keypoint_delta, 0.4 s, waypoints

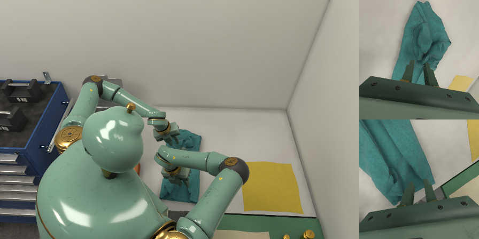R 8 1060 601, 32 95 -1, 90 -31 -30, 25. L -38 1041 814, 31 94 14, 94 -33 11, 25. Base. Camera 1131, -1 74 68, 100 1 0

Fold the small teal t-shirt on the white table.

R528471505467502503462515485 L500472487478512487470504468 B500500500
